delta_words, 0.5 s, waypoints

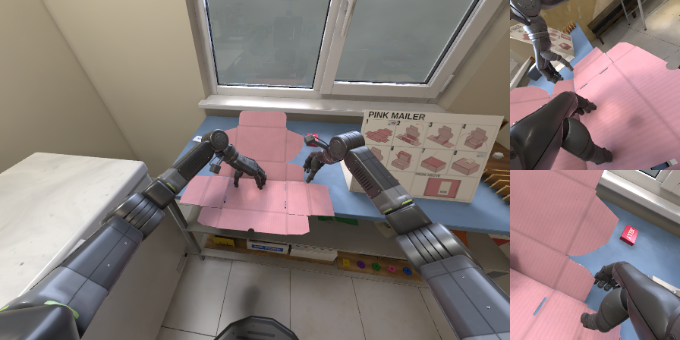R 203 506 502, -29 95 -14, 11 18 98, 57, tips 15 11 124, 21 83 126, 4 83 125, -12 83 122, -27 86 109. L -31 527 465, 0 100 1, -100 0 6, 81, tips 15 1 125, 20 -95 127, 5 -95 124, -13 -99 122, -28 -99 105. Base. Head 6 38. Camera 543, -1 69 72, 100 1 0

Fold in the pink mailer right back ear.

R left 33 up 24 near 26 tipaway 3 cw 3 tipleft 19 open 3t500498500i500502500m500502500r500502500 L left 4 down 15 near 2 tipnear 1 tipleft 1 open 1t500499500i500496499m500497501r500500500l500500500 B500500500 E498502
